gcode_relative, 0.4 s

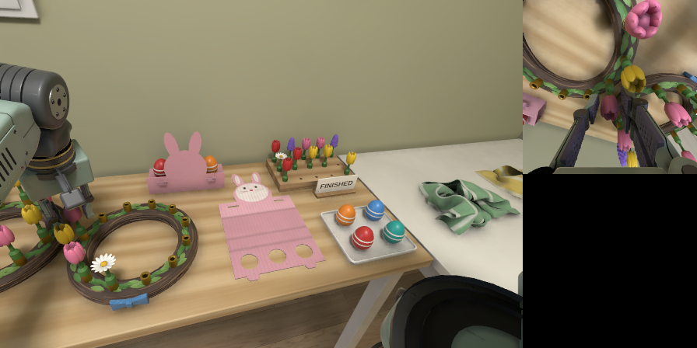R 776 63 90, 26 -2 -97, 9 100 0, 33. Camera 311 132 455, 49 -66 -58, -77 -64 8

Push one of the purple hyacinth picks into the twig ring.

G91 G1 X-0.1 Y-0.1 Z19.9
